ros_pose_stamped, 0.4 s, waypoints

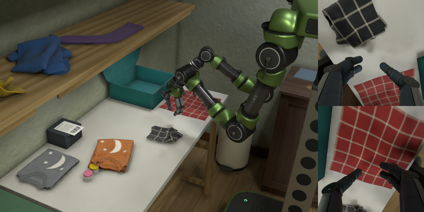R 542 -115 84, 0 0 -100, -90 -44 0, 40, tips 0 -29 145, 12 28 146, -12 28 146. L 538 95 85, 0 0 -100, 90 -44 0, 39, tips 0 29 145, 12 -27 147, -12 -28 147. Base. Camera -125 1602 1040, 38 -78 -49, -89 -46 3
right_pose: {position: {x: 0.5420, y: -0.1147, z: 0.0844}, orientation: {x: 0.848, y: -0.530, z: 0.001, w: 0.001}}
right_gripper: {position: 0.0401}
right_thumb: {thumb_x: 0.0000, thumb_y: -0.0294, thumb_z: 0.1451}
right_index: {index_x: 0.0115, index_y: 0.0281, index_z: 0.1464}
right_middle: {middle_x: -0.0115, middle_y: 0.0275, middle_z: 0.1464}
left_pose: {position: {x: 0.5379, y: 0.0946, z: 0.0849}, orientation: {x: 0.849, y: 0.529, z: 0.000, w: 0.001}}
left_gripper: {position: 0.0391}
left_thumb: {thumb_x: 0.0000, thumb_y: 0.0288, thumb_z: 0.1455}
left_index: {index_x: 0.0115, index_y: -0.0272, index_z: 0.1466}
left_middle: {middle_x: -0.0115, middle_y: -0.0275, middle_z: 0.1468}
base: {forward: 0.0000, left: 0.0000, turn_left: 0.000}

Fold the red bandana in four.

right_pose: {position: {x: 0.5429, y: -0.1164, z: 0.0836}, orientation: {x: 0.848, y: -0.530, z: 0.000, w: 0.001}}
right_gripper: {position: 0.0402}
right_thumb: {thumb_x: 0.0000, thumb_y: -0.0288, thumb_z: 0.1451}
right_index: {index_x: 0.0115, index_y: 0.0276, index_z: 0.1464}
right_middle: {middle_x: -0.0115, middle_y: 0.0274, middle_z: 0.1464}
left_pose: {position: {x: 0.5387, y: 0.0930, z: 0.0844}, orientation: {x: 0.849, y: 0.529, z: 0.000, w: 0.000}}
left_gripper: {position: 0.0393}
left_thumb: {thumb_x: 0.0000, thumb_y: 0.0290, thumb_z: 0.1455}
left_index: {index_x: 0.0115, index_y: -0.0267, index_z: 0.1465}
left_middle: {middle_x: -0.0115, middle_y: -0.0277, middle_z: 0.1468}
base: {forward: 0.0032, left: -0.0999, turn_left: 0.004}
